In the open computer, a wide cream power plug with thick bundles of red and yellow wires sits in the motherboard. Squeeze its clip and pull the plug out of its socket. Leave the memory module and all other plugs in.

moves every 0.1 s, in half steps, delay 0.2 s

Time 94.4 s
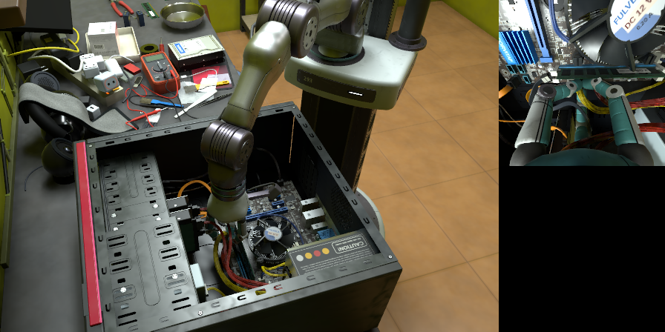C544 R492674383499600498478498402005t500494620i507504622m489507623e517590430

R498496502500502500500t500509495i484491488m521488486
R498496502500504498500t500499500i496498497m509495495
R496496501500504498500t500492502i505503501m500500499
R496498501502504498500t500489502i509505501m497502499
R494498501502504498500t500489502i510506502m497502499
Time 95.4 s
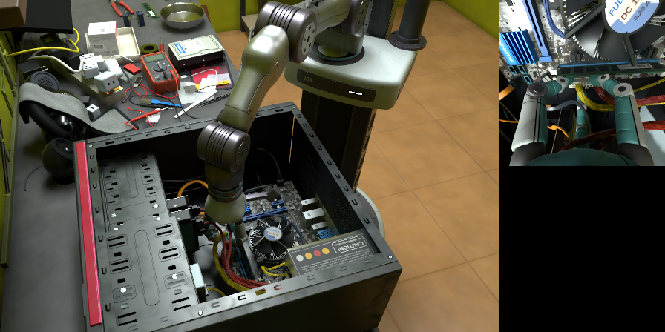C544 R492674383500600500472500404026t500480623i517510623m483510623e516593429

Rt500503499i496498499m504498499
Rm505497499
hold
Ri496498499
R500500502502502498500t500498501i500500501m497502501
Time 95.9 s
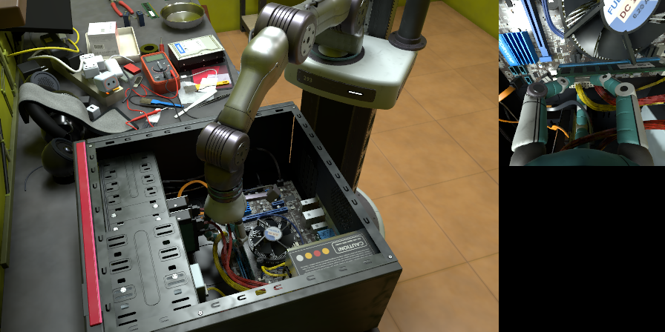C544 R492674383500600500472500404022t500483622i516509623m485509622e517593429

R500502502505502497500m496502502
R498506502505500497500m496502502
R498508502505500497500i501501500
R498510502
R498512502
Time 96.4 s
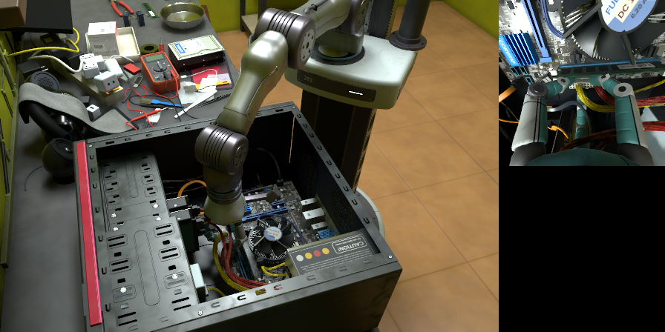C544 R492674383501600503471503404025t500481623i516509623m483510624e516597428

R498514500
R496514499
R496514499502500498500t500501500i499499500m504498498
Rt500502499i497498499m506496497
R496512497
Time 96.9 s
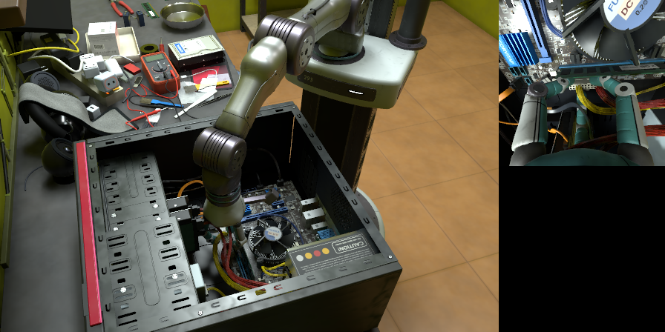C544 R491675383502600503471504404025t500482622i517510622m483510624e516599428

R498508498498498500500
R499506496495498503500
R501506496493498503500
R503504496493498503500
R503504494495498503500
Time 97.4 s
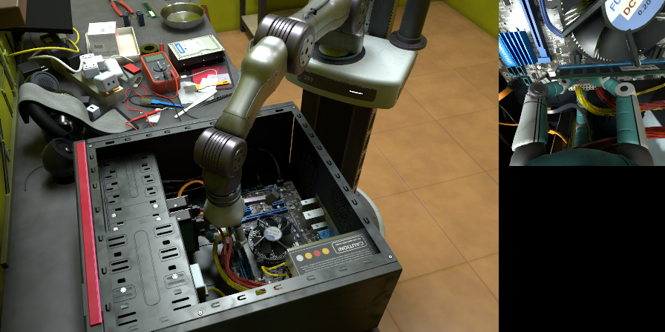C544 R491676383501600501472502404019t500483622i516509622m488507621e516596428

R503504494495498503500
hold
R501504496
hold
hold
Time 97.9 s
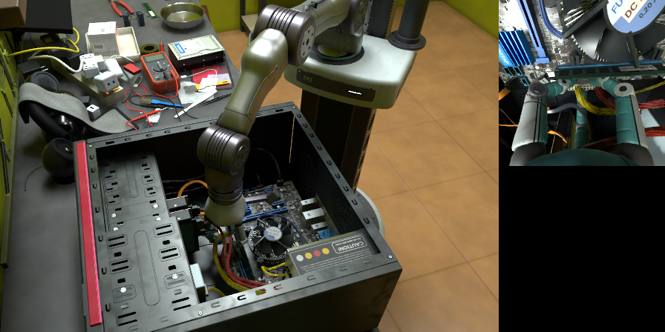C544 R491676383500600499473499404018t500484621i515509622m488507621e517594429

R501506494495502503500
R501510492
R501510492493504503500
R502512490493504505500
R502512490493504505500
R500514488
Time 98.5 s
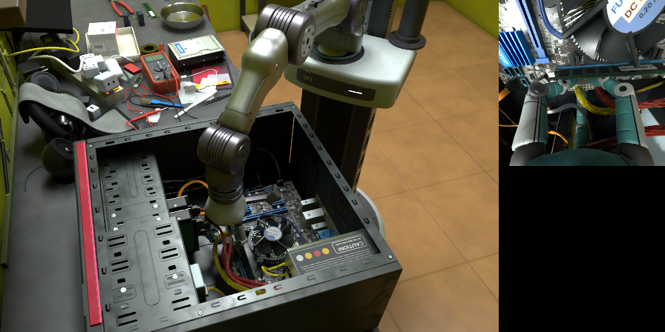C544 R491676383499600498472497404018t500485621i516509622m488507621e517593429

R500514488493504503500
hold
hold
R499506494500502500500t500500501
R498498498505502497500t500499501i499499500m499501501
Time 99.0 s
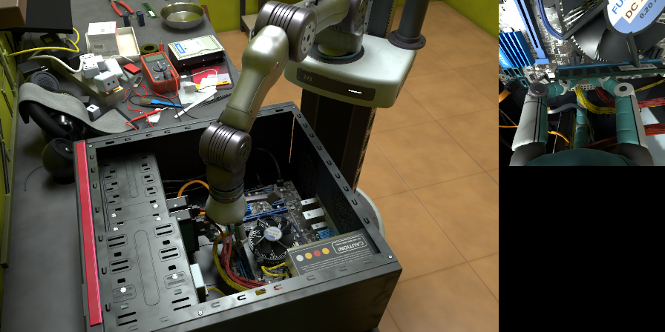C544 R491676383498600497472496404018t500485621i516509622m488507621e517593429

R500496500509504496500t500497502i500500501m496502502
R500498500509504496500t500496502i502501501m495503502
R498502500
R498506500502502498500t500496501i503502501m496502501
R496512499502502498500t500495501m496502501
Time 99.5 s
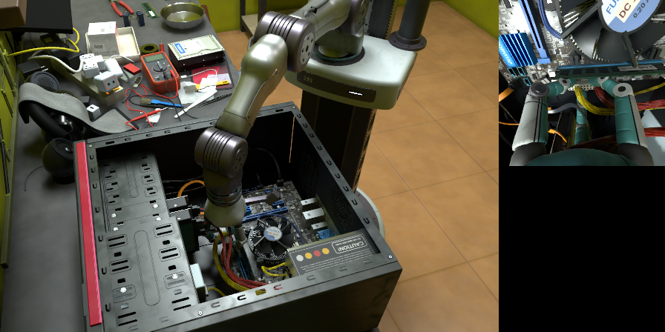C544 R492675383502600504471504404021t500483622i515509623m485509623e516598428

R494514499t500494501
R494516499505500497500t500494502i504502501
R494518499t500496502i501501501m500500499
R494518499502500498500t500498501i500500501m501499499
R494518497500500500500
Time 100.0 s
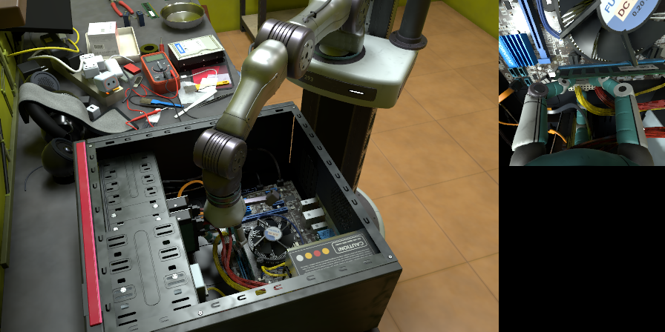C544 R492676383502600504471505405022t500483622i515509622m484509623e516602428

R497516495496500501500
R499512494493500503500t500498501
hold
hold
hold
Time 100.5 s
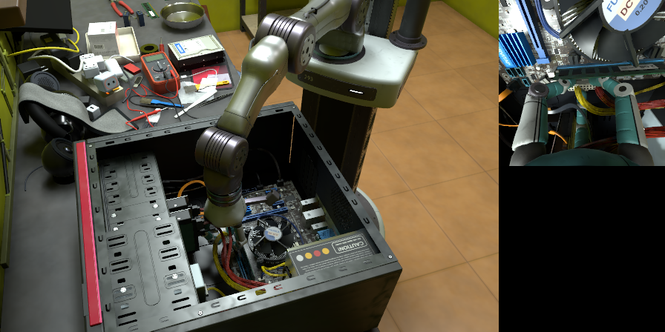C544 R491676383500600501471501404021t500484622i515509622m485509622e516597428

R501506494498504502500t500498501i499499500m501499500
R501500494496506501500
R503498492496508501500t500498501
R504498491495508503500t500498501
R504500491495508503500
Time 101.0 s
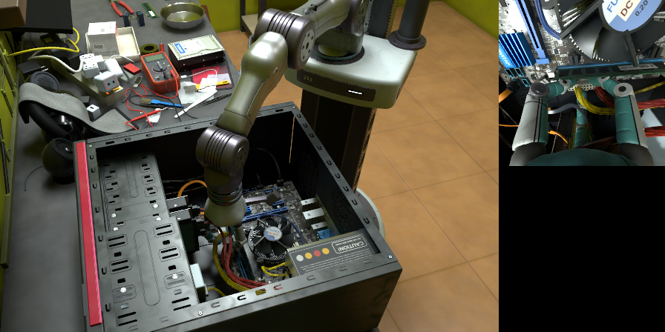C544 R491676383500600500470500405020t500484622i516509623m486508622e517595428

R502502490
R502506490500506502500
R500510490500506500500
R500512490500504500500
R500514490500504500500
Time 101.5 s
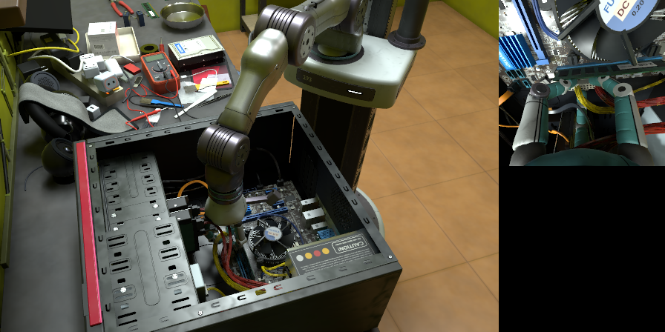C544 R492675383500600500468500405019t500485622i516509623m486508622e517595428

hold
hold
R500514490498500502500t500500501i496498499m503498499
R500516490498496502500t500503499i492496497m507496497
R499514492498494502500t500507497i487492494m512493494
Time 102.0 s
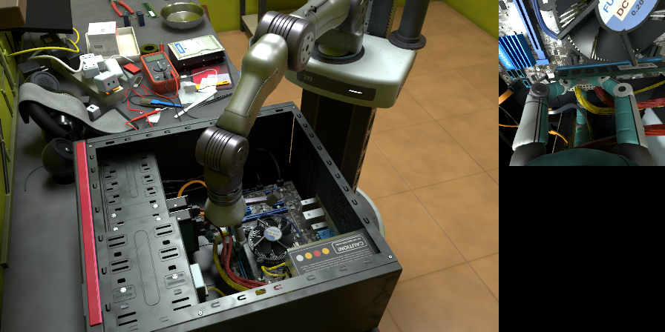C544 R492676383501600501469501405019t500485622i515509623m486508622e516597428

R501514492496494501500t500512494i481489489m517490490
R501514492496494501500t500517491i476486484m521488485
R501514492498494502500t500520488i473484479m525486480
R503512492498492502500t500525483i467481470m530483472
R503510494t500526481i466480467m531482469
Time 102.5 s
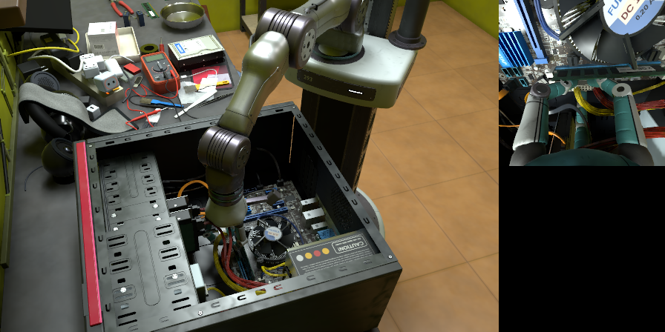C544 R492676382499600499474499404014t500487621i513508622m490506621e517595428

R501508494498492502500
R499506494
R499504494
R497502495
hold
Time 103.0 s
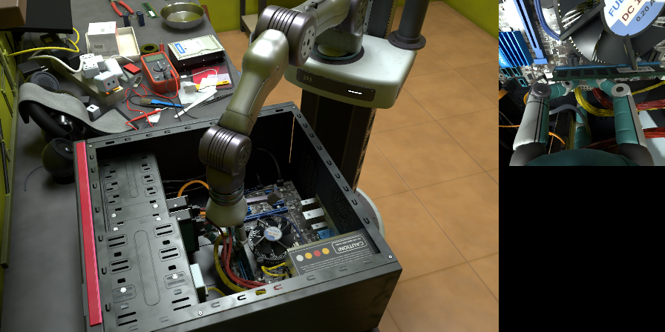C544 R492676382499600498474498403012t500488621i513507622m490506621e517594428

R497500493
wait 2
R495496493
R495492493
R493488495495494503500
R493482495
R493478495
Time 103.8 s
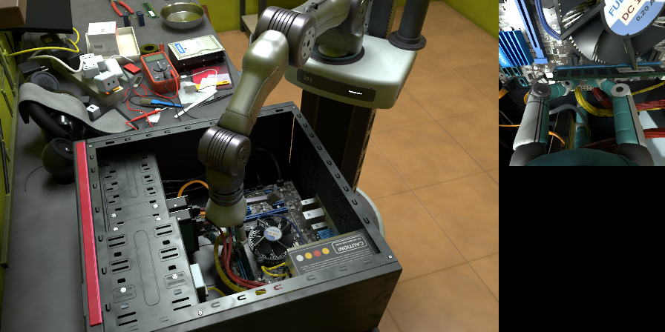C544 R492676382499600499474499403012t500488621i513507622m490506621e517594428

R493474495
R493470495
R492468497
R494472497t500523483
R494482497498496502500t500522484m533481469
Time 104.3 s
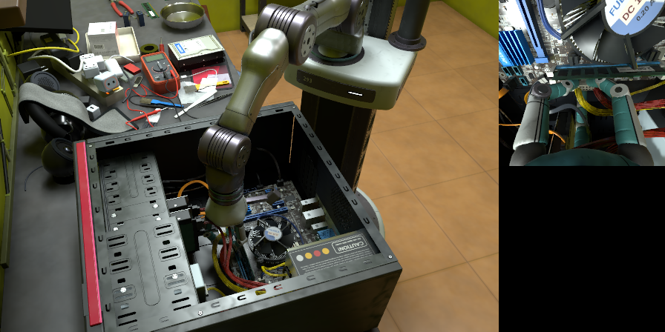C544 R492674382499600498475498403009t500491619i510506622m489506621e517591429

Ri471483469
hold
hold
hold
R498486498496498501500
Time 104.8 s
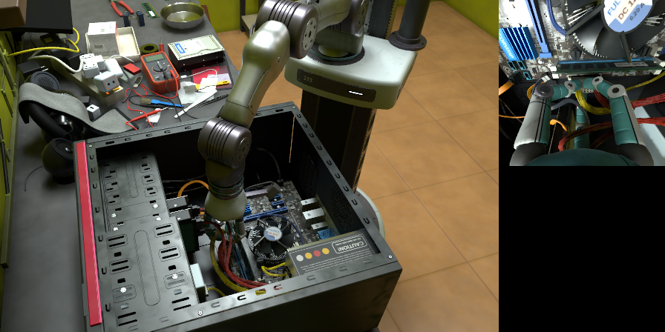C544 R492672383499600498476497403007t500493619i508505621m488507621e517591429

R500482500493500503500
R498480502493504503500
R498482502491506504500
R494486499489506506500
R490492498486506508500
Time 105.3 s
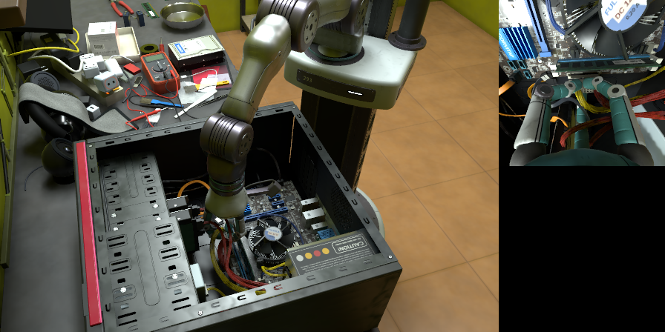C544 R491670382497600494474494404006t500493619i508504621m488507621e518586431

R488498498484504509500
R488502498482502509500i471483468
R488510498484502509500
R488516498484502507500
R491520496487502506500
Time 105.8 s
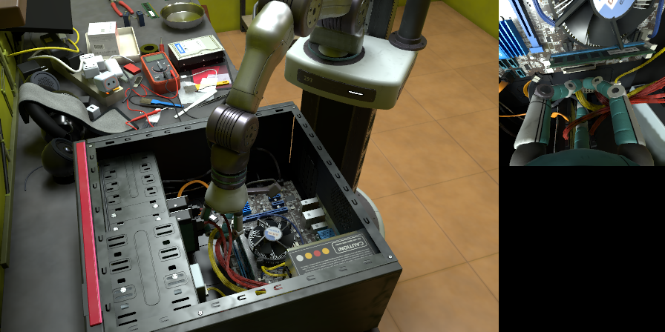C544 R490670381490598482471479406006t500493619i508504621m488507621e518581433

R492522497491502504500
R496524499495500503500m534480468
R500520500
R502514502
R502510502
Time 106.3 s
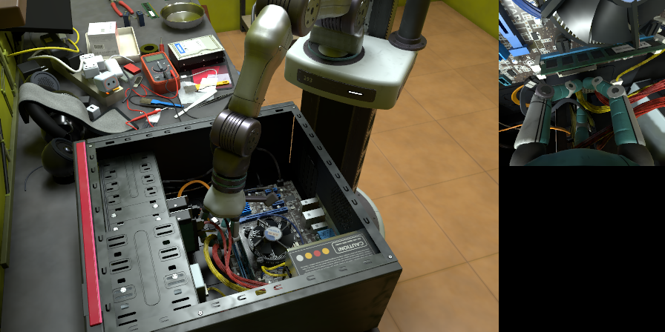C544 R488676380485595473472470409006t500494618i507504621m488507621e517583432

hold
hold
hold
Rt500520485i471483469
Rt500514491i477487479m528484479
Rt500501500i493496495m512493495
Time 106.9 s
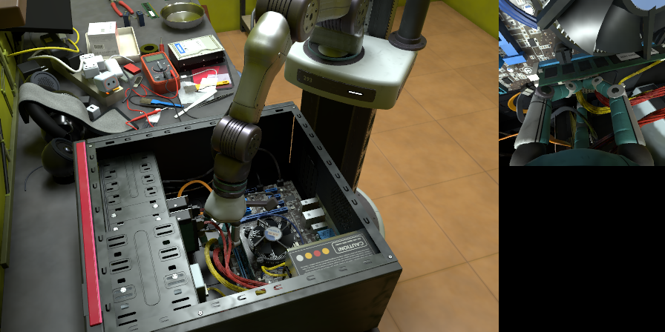C544 R488677380485595473472470409006t500494618i507504621m488507621e517584432

R499496504t500491504i506503501m499501501
R499492504t500487504i509505502m496502501
R499492504t500486504i510506502m496502501
R499492504502500498500t500485504i509505502m496502501
R503490507507500497500t500486504i507504501
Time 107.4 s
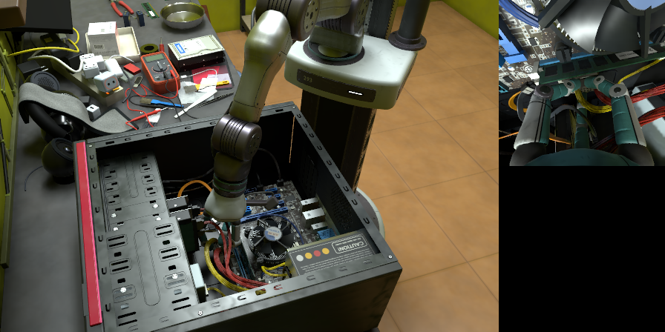C544 R488676380485595473472470409016t500489621i513508622m485509623e517583432

R504486509509500496500t500485503i503502500m497501500
R506484513511500494500t500485503i499500500
R504486513511498494500t500485503i500500499m497502500
R502486513514496492500t500498500
R504484513516494491500t500503499i502501500m497502500
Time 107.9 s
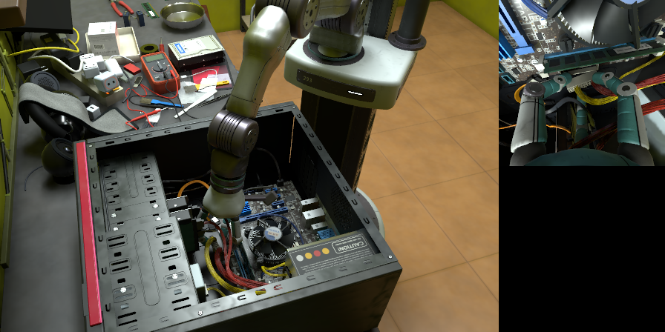C544 R488674381488597480471477407035t500472624i520511623m481511623e517583432

R506482511518494491500t500505498
R508480510518494491500t500501499i504502500m497502499
R507478507518496489500
R507478505516500491500t500496500i505503500m496502500
R506472503509500494500t500497500
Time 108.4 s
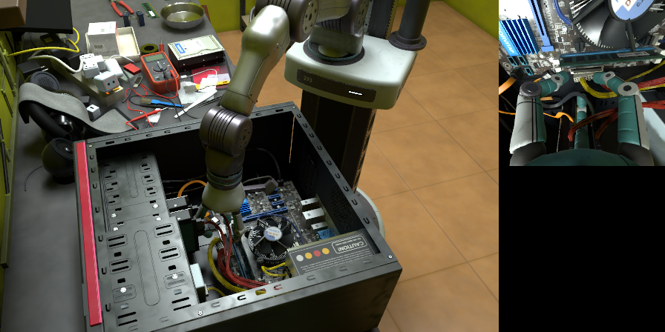C544 R490669384496600494475493403040t500473623i522513623m477513623e517586431

R505464505t500496500i505503500m496502500
R505450505i503502500
R503438505
R502422502
R500412502
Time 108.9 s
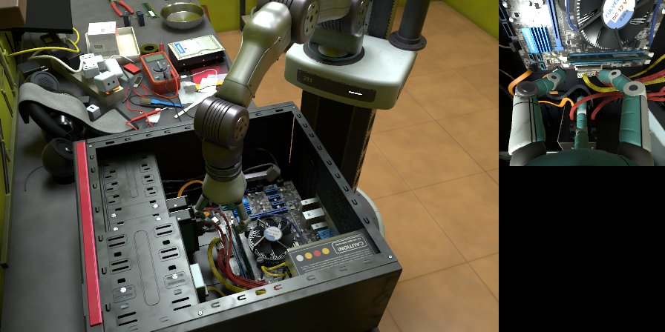C544 R492660385500600500475500403051t500468623i528516623m472516623e518582432

R502406502
R503408505
R503420505
R505436505
R503460505
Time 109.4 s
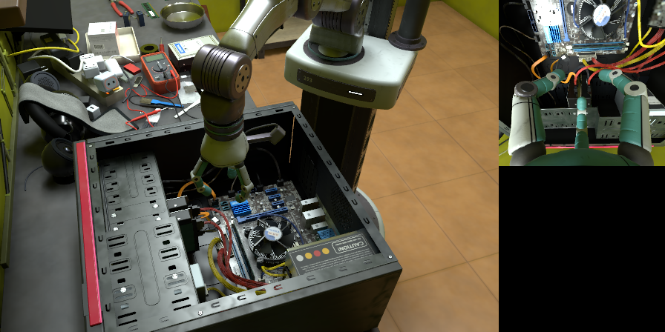C544 R492637385500600500475500403052t500468623i528516623m472516623e520574435

R501476504
hold
hold
hold
hold
